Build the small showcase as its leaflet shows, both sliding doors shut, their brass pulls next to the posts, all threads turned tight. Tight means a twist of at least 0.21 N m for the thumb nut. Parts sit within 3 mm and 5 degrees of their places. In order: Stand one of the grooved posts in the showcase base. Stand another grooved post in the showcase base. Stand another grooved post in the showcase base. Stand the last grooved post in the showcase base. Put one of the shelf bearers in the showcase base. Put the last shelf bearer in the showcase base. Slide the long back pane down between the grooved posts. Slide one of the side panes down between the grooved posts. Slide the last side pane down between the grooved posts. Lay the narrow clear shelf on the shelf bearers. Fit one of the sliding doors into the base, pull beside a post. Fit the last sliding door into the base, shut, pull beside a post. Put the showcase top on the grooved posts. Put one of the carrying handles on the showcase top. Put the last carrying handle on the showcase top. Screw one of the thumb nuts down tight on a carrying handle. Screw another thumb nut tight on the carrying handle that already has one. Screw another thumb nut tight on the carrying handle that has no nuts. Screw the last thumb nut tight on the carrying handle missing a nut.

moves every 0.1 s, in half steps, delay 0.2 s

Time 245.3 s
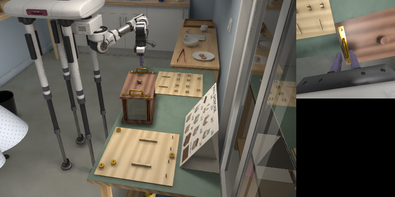C533 R489677620502600498489498401024e485632710

hold
hold
B500499500
B500497500
B499494500
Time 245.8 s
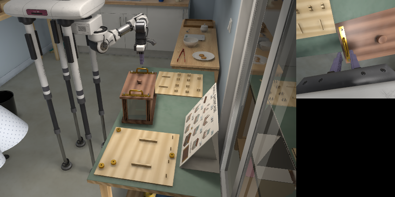C533 R489675620502600498489498401024e485631710

B499490500
B499487500
B498484500
B498481500
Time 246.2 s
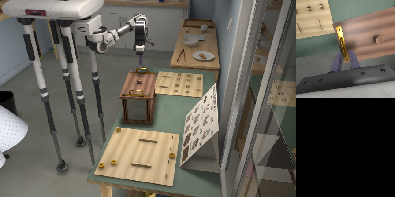C533 R488675617502600498489498401024e484631708

B498478500
B498475500
B497472500
B497470500
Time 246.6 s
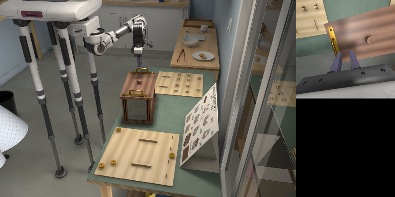C533 R485675608502600498489498401024e481631700

B497468500
B497466500
B496464500
B496462500
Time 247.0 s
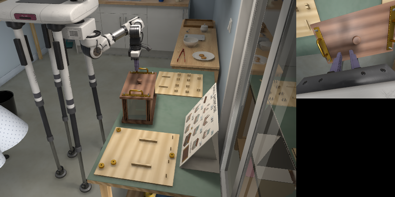C533 R481675595502600498489498401024e477631687

B496460501
B496458501
B496457500
B496457500
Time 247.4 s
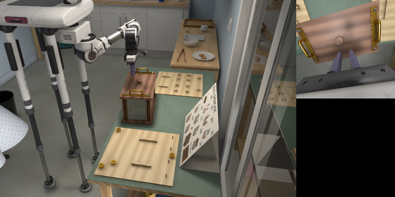C533 R476675579502600498489498401024e472631672

B495456500
B495455500
B496455500
B496456500
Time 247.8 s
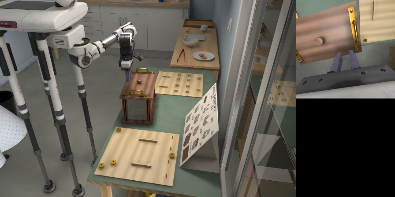C533 R470675561502600498489498401024e466631653

B496456500
B495456500
B495457500
B496458500
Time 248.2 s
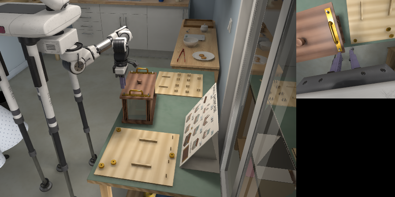C533 R464675542502600498489498401024e460631635

B496459500
B496461500
B496462500
B497464500
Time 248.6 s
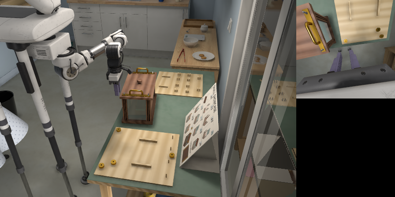C533 R458675525502600498489498401024e454631617

B497466501
B497469500
B497471500
B497474500
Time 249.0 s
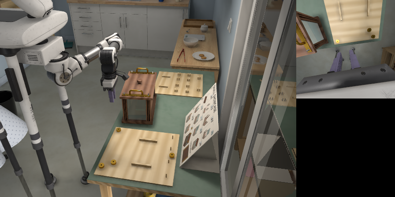C533 R453675510502600498489499401024e449631602

B498477500
B498479500
B498482500
B499485500
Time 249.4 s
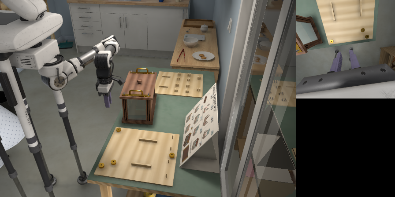C533 R450675500502600498489499401024e445631591

B499489500
B499492500
B499495500
hold
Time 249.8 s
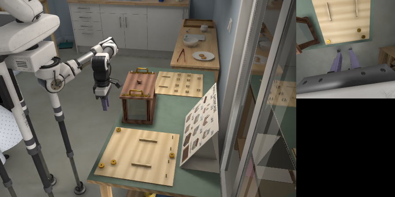C533 R448675493502600498489499401024e443631584

hold
hold
hold
hold
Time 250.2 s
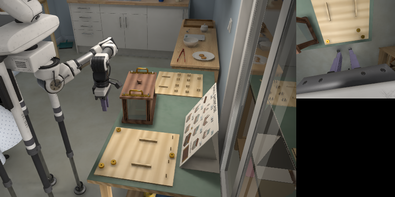C533 R448675493502600498489498401024e443631583

R501514508500490500533
R504530518500480500500
R507548530500466500500
R507564540500454500500
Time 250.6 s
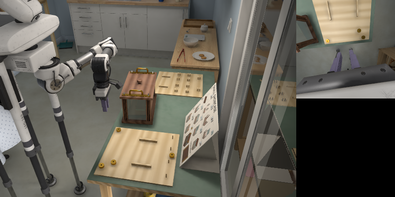C533 R448677494502600498494499400024e442631584

R510576549500446500500
R510582551498442500500
R510584551498440502500
R510584551500440502500
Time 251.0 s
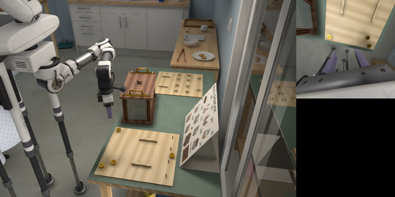C533 R450692503502600499529498404057e436636592

R510584551500440500500
R510584551500440500500
R510584551500440500500
R510580551500442500500
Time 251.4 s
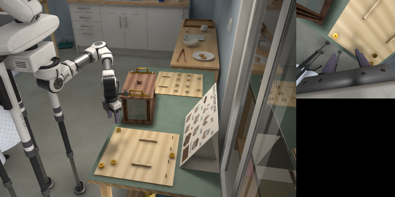C533 R452710514501600499569499428057e428643601

R508570545500450500500
R507558538500458500500
R506542526502470500500
R504528518502480500500
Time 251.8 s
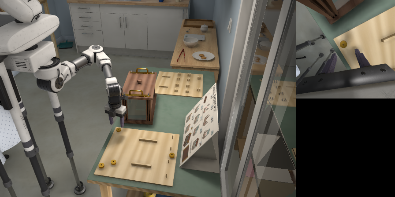C533 R454727525500600499592499461057e419651607

R501514508
hold
R500500500500500500500
hold
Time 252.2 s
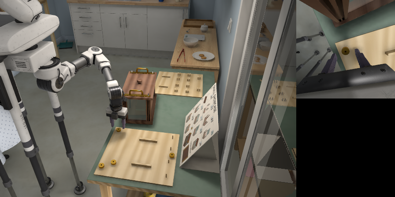C533 R455732528500600500596500473057e417654608

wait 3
R500514500
R500528500498500500500e496522502
R500530500498498500500e496528500
R500526500
R500516500
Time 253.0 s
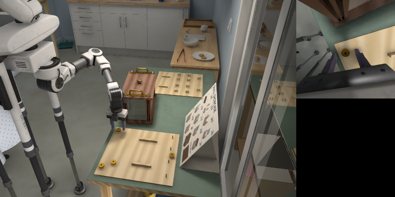C533 R455736528500600499596500474057e417657608

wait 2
R500500500500500500460
R500500500500500500460
R500500500500500500460
hold
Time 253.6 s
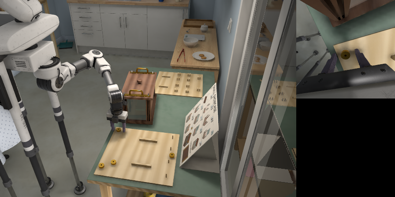C533 R454739528500600499597500474057e417659608

R500500500500500500460
R500500500500500500472
hold
hold
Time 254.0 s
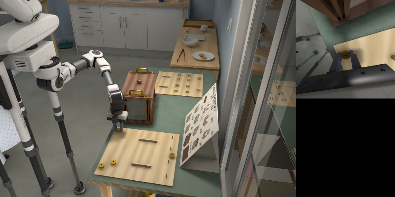C533 R454739528500600499597500474027e416659608

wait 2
R500482500
R500462500
R500436500
R500414500
R500400500
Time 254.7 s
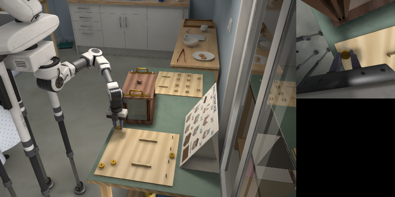C533 R454733528500600499597500474027e416657609

R500396500
R500394500e488452501
R500394502500498500500
R501394510500490500500
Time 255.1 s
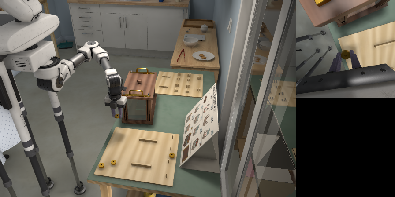C533 R455711528500600499597499474027e414645609

R504398520500478500500
R509420539500458502500
R513444557500440502500
R513470563498430500500
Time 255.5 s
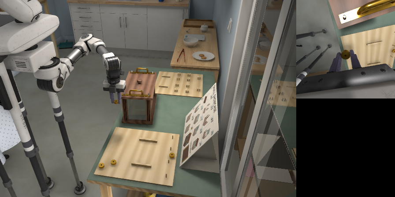C533 R455689531501600499599499486027e410634609

R512486565500428500500
R512494565500430500500
R514496565500430500500
R514496565502430500500
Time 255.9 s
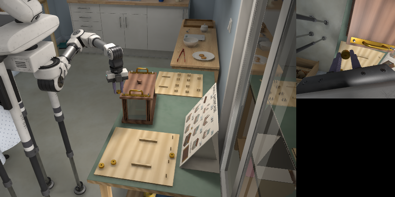C533 R458683545500600498593500538027e398629612

R512494565502430500500
R512494565500430500500
R512494565500430500500
R512494565500430500500e474504504
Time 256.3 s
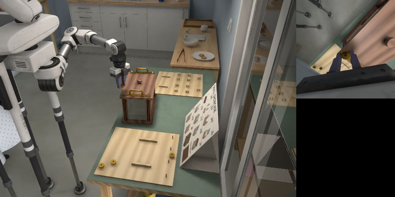C533 R461682560501600499560501580027e388625613

R512494565502432500500e483518508
R512496565502432500500e484506503
R512496565500430502500
R512494565500430500500
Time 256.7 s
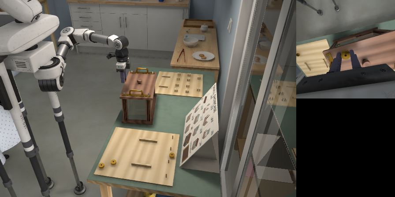C533 R464681574501600499511501599027e382625614

R512496565500430500500
R512494565502430500500e492502501
R512494565502430500500e499518506
R511494563500430500500e498510504
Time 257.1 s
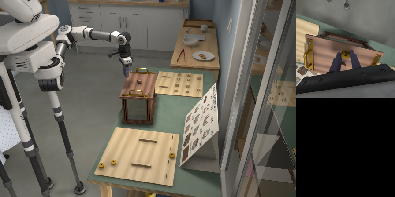C533 R466680589500600499458501591027e379623613

R509496563500430500500
R510496565502430500500
R512494565502430500500
R511494563500430500500
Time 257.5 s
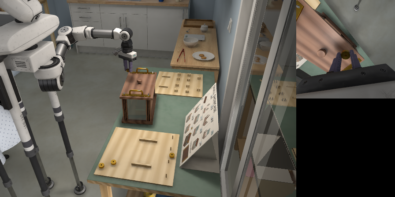C533 R469679603501600499418501557027e378624614

R511496561500432500500
R511494555500440500500
R508496547502450500500e512510503
R505508532502466500500e509528509
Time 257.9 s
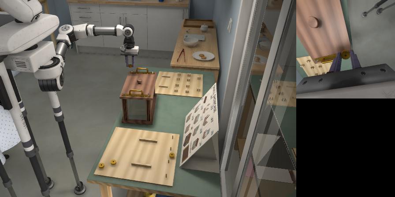C533 R471678617501600499400501508027e380622613

R504516518500482500500e505524508
R501512506500492500500e500512504
Re500504502
hold
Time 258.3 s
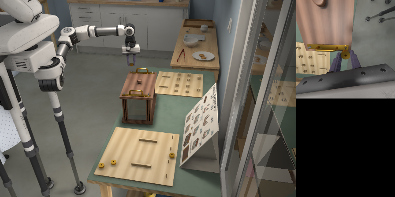C533 R472680623501600499401500485027e382625614

R500500500
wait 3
R500506500
R500514500500500502500
R500522498
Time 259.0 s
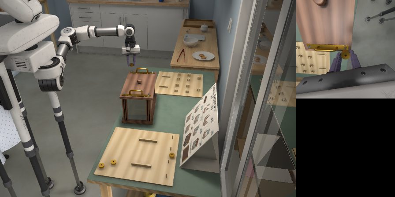C533 R472680623501600500401501485027e382626614

R502528498
R502524500
R500518500
R500514500
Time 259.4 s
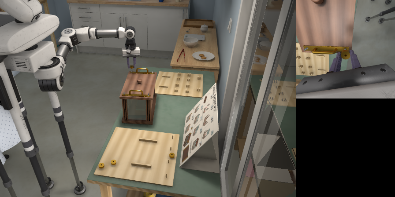C533 R472685623500600500401500485027e382628614

R500512500
R500510500
R500510500
R500510500
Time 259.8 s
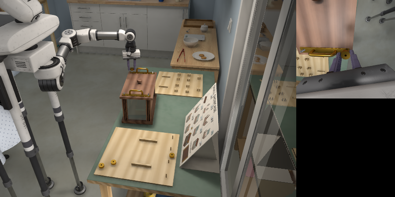C533 R472688623500600500401500485027e382629615

R500508500
R500504500
hold
hold
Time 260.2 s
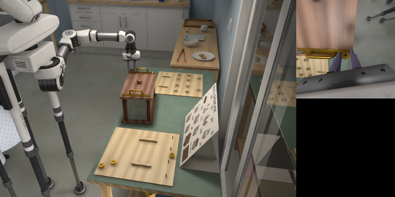C533 R472690623500600500401500485027e382630615

R500500500500516500500
R500500500500536498500
R500500500500564498500
R500500500500588500500
R500500500500598500500
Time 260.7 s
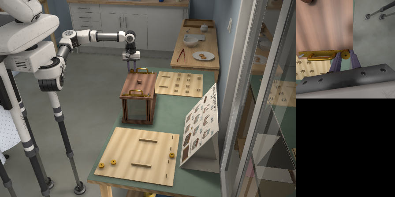C533 R472690623500600500400500498027e382631615

R500500500500600498500
R500500500500602498500
R500500502500602500500
R500500502500600500500
